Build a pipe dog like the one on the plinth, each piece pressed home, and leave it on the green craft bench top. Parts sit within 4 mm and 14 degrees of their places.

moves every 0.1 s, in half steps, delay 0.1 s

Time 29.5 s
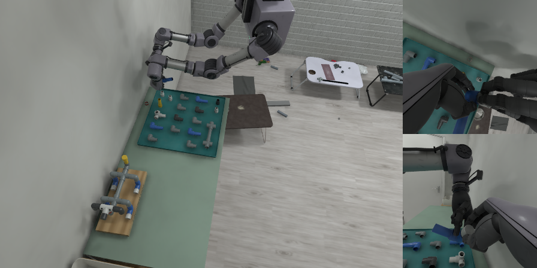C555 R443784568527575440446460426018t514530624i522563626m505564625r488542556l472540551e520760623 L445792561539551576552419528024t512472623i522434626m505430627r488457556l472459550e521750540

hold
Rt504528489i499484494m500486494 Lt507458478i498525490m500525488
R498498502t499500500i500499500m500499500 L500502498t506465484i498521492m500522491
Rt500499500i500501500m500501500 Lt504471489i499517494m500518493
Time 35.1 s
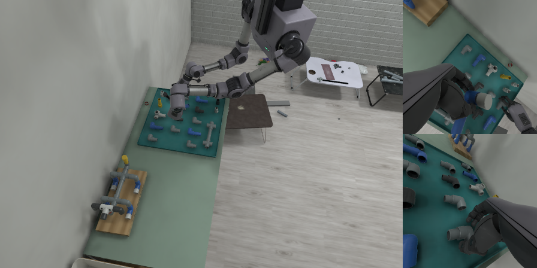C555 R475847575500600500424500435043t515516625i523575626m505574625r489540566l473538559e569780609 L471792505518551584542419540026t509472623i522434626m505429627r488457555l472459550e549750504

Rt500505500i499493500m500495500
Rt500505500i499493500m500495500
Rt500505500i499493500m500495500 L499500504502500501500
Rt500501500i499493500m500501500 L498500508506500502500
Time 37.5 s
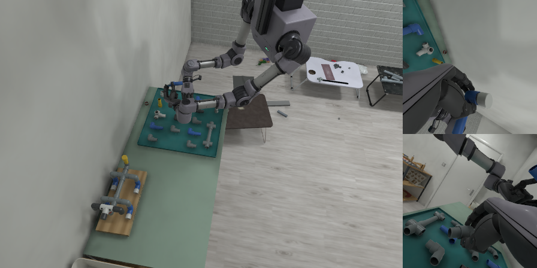C555 R492816531508582443503443418027t515523625i522563625m505567625r488543556l472540550e560778603 L461765524492452588563429467026t511473623i522433626m505429627r488457555l472459550e560760498

R521426450446476524500 L500462487535492503500
R516424459446482524500 L501464484533492502500
R511418466445486526500 L502464480534494500500
R509414471445488526500 L505466478532494500500
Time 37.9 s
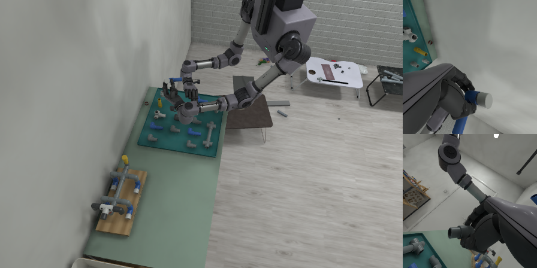C555 R497796518507552415531418452027t515523625i522563625m505567625r488543556l472540550e555777601 L461755520488430570567442453026t511473623i522433626m505429627r488457555l472459550e564762497

R507414479446492524500 L512472483525496500500
R504412487444496524500 L519478487518496502500
R502412494442502523500 L524486491512498502500
R498412499443504521500 L523492495
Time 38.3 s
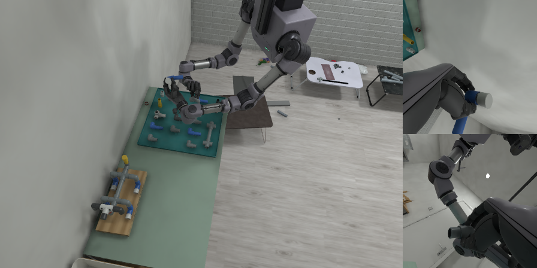C555 R498776514504515401549414489027t515523625i522563625m505567625r488543556l472540550e551776599 L464749516486419557568451446026t511473623i522433626m505429627r488457555l472459550e569766498

R496410507441508521500 L515496499
R491412514443512519500 L508498501
R490424518449512515500 L504500501500500500500
R490436518456512513500
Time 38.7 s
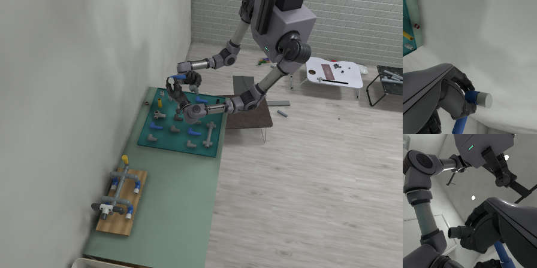C555 R497755516498473404562424520027t515523625i522563625m505567625r488543556l472540550e547774597 L467748516486418556568452446026t511473623i522433626m505429627r488457555l472459550e572768498

R493456515468510508500 L498500499
R496472511480506504500
R498488506
hold
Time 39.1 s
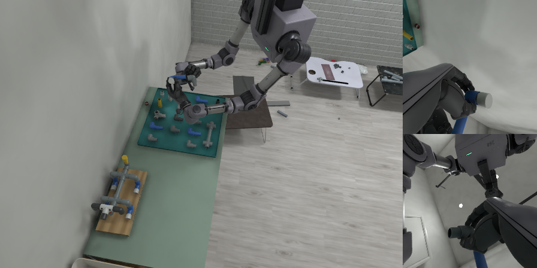C555 R495746519494454412567433531027t515523625i522563625m505567625r488543556l472540550e546773596 L467748516486418556568451446026t511473623i522433626m505429627r488457555l472459550e571768498

R500500500498500499500
hold
R500500500500500500500
hold
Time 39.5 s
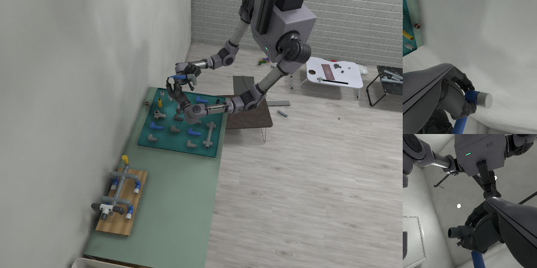C555 R495746519494453412567433531027t515523625i522563625m505567625r488543556l472540550e546773596 L467748516486418556568451446026t511473623i522433626m505429627r488457555l472459550e571768498

L503500497501498496500t502481494i500509498m500511497
L509502492500496494500
L516504490501494492500
L520502490502492492500
L523498493502494494500
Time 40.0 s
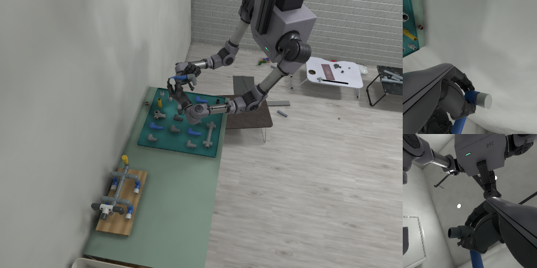C555 R495746519494453412567433531027t515523625i522563625m505567625r488543556l472540550e546773596 L469749514481419555568448448026t509472623i522433626m505429627r488457555l472459550e577771499

L524496497
L520496502
Rt501519495m500487496 L514498502
L506498502
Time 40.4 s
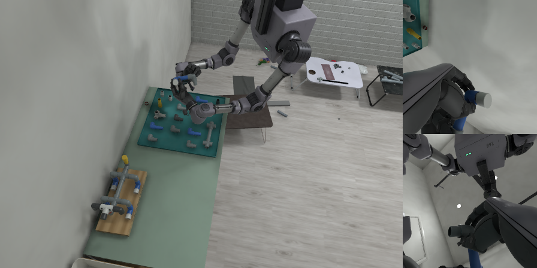C555 R495746519494453412567433531026t516525624i522565626m505568625r488543556l472540550e546773596 L473748513478419554568447449026t510471623i522432626m505428627r488457555l472459550e582773500

hold
hold
R496500499t503533488i499481494m500482493r500500501l500500501 L502498501496502499500t505469487i499518495m500519493r500500501l500501501
R494500498t506548475i498473489m500474487 L506498500494502500500t509454474i498526490m500528488
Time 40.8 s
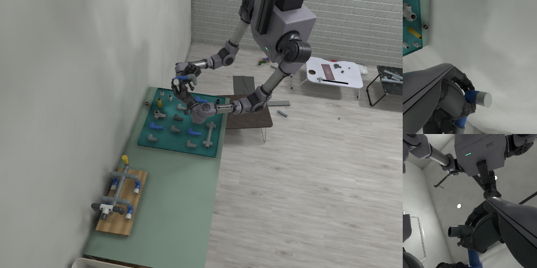C555 R495746519494453412567433531026t516525625i522564625m505568625r488543556l472540550e546773596 L474748514478419554568447449026t510471623i522432626m505428627r488457555l472459550e582773500

R492502498t506550472i498471487m500473486 L509496499492502499500t509453472i498529489m500530487
R490502499m500472485 L508496501494502500500i498530488m500531486
Rt506547474i497469486m500471485r500500499 L508498502496502501500m500532485l500499500
Rt506546474 Li497531487m500533484
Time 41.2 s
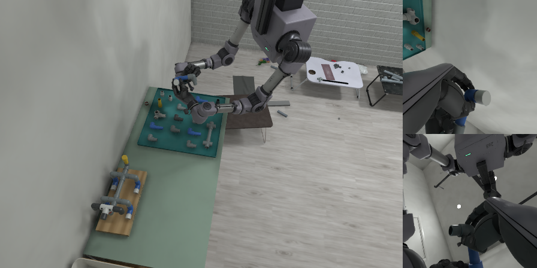C555 R495746519495453412567433532024t516528624i522566626m505569626r488543556l472540551e545773596 L474748513478422558567444450024t510468622i522431627m505426628r488457556l472460551e582773500

Rm500469484
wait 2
R490502497 L508498501
R486502498 L512496502497502501500
R482502496 L516496501496502501500t509458475i497533487m500534484r500500499
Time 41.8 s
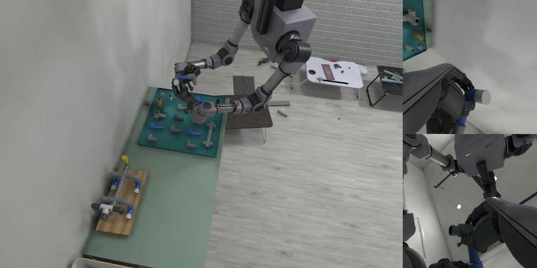C555 R495746519495453412568434532024t516529624i522566626m505569626r488543556l472540551e545773596 L475748513478422559567444451024t511467622i522430627m505426628r488457556l472459551e582773500

R478502497t506546473i497468486m500471486l500500499 L520496502496502501500t510459476i497534486m500535482
R478504497 L520494504
R479504500 L520492504497504503500
hold
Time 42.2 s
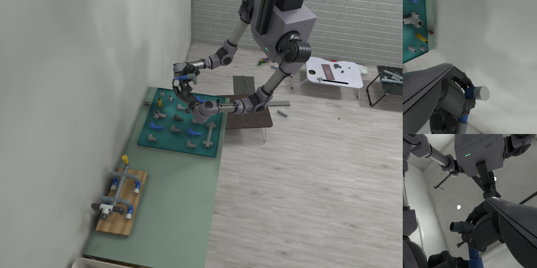C555 R493746519496452412568434533024t518535622i523573627m505575627r488543556l472540550e542772595 L476748514476424561566442453024t514463621i523425627m505422629r488457555l472459551e584774500

Rt504539476m500465484
hold
R483506501
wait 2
R487504500 L510496501
R491504501 L506496502
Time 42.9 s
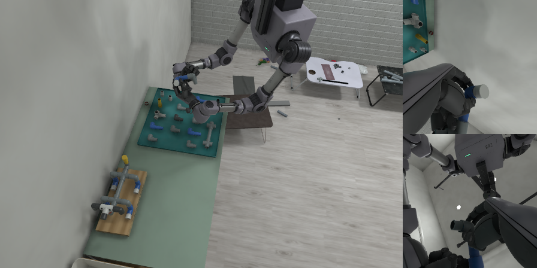C555 R493746519496452412568435533024t519536622i523574627m505576627r488543556l472540550e542772595 L476748514477424561567442454024t515462621i523424627m505422629r488457555l472459551e584774500

R499502502 L500496500
R506500502 L492498499
R508500502 L490500499
R506500502t506544474i497468487m500470486 L492500498500502500500t509460476i497534487m500535483
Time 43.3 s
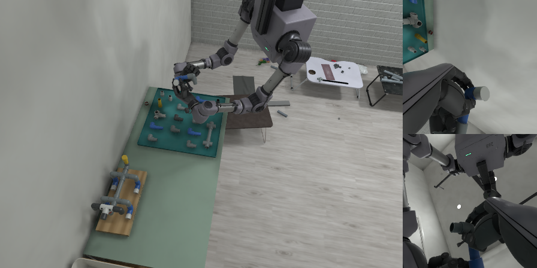C555 R494746519494453412568434532024t516530623i522568627m505571626r488543556l472540550e545773596 L475748514478424562566442453024t512466622i523429626m505425628r488457555l472459551e582773499

L496500499
Rt507547472i498472488m500473488 Lt511457475i498530489m500532485
hold
R502500501
Rt505538482i498479492m500480492 Lt510459477i498528490m500530486l500500499
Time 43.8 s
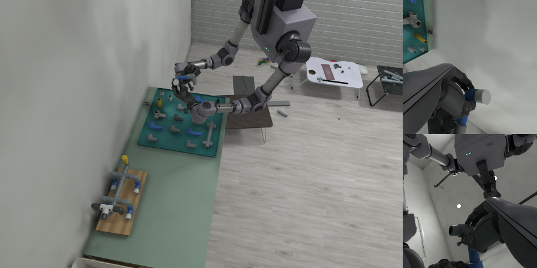C555 R494746519494453412567433531024t516528624i522566626m505569626r488543556l472540550e545773596 L474748514478424561566442452024t512468622i522431626m505427628r488457555l472459551e581773499

R502502501t502514496i499493498m500493498 Lt509465483i498524492m500527489
Rt501500500i500501500m500501500 L500498500t509471488i498520494m500523491
R499502502t500500499 Lt508476491i499518495m500520493
Rt500500499i500501500m500501500 Lt508479492i499516495m500518493
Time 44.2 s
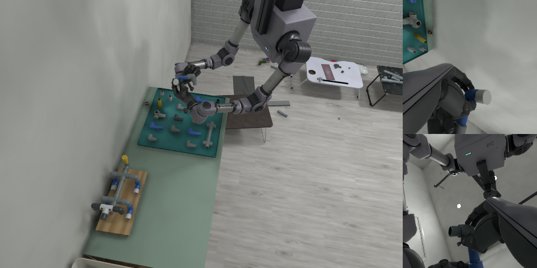C555 R495746519494453412567433531029t516525624i522568626m505571626r488543556l472540550e545773596 L474748514478424562566442452025t513469623i522431626m505427628r488457555l472459550e581773499

R498504508 L502498501t507480493i499515496m500516494
R498508512t500498500i500502500m500502500 Lt505481493i499514496m500514495
R501512521t500494501i501506500m500506500r500498504l500499504 L501502498498500499500t502481494i499513497m500512496
R501514528t499491501i501508499m500508499r500497506l501497505 L499508496496498499500t502482494i499512497
